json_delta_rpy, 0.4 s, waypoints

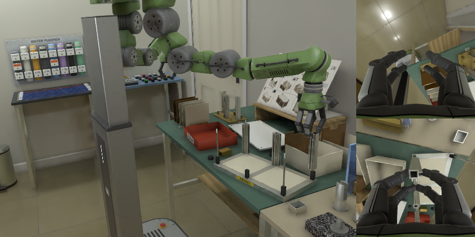R 404 -662 193, 0 1 -100, -99 -13 0, 21, tips 18 -18 146, 18 19 146, -18 6 142, -18 -6 142. L 403 450 239, 0 0 -100, 85 -53 0, 40, tips 18 28 147, 18 -28 147, -18 -28 147, -18 27 146. Base. Camera -483 -1424 621, 42 85 -30, 88 -46 -6

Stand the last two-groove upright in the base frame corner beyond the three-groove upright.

{"right": {"position": {"x": -0.3, "y": -3.2, "z": -4.9}, "grip": 0.05, "thumb": {"thumb_x": 0.0, "thumb_y": 12.8, "thumb_z": -5.1}, "index": {"index_x": 0.0, "index_y": -17.5, "index_z": -7.0}, "middle": {"middle_x": 0.0, "middle_y": -4.8, "middle_z": -2.1}, "ring": {"ring_x": 0.0, "ring_y": 4.8, "ring_z": -2.1}}, "left": {"position": {"x": -0.1, "y": -0.1, "z": 0.1}, "thumb": {"thumb_x": 0.0, "thumb_y": -0.3, "thumb_z": -0.5}, "index": {"index_x": 0.0, "index_y": -0.4, "index_z": -0.2}, "middle": {"middle_x": 0.0, "middle_y": -0.4, "middle_z": -0.2}, "ring": {"ring_x": 0.0, "ring_y": 0.3, "ring_z": -0.2}}, "base": {"forward": -0.1, "left": 0.1, "turn_left": 0.0}}
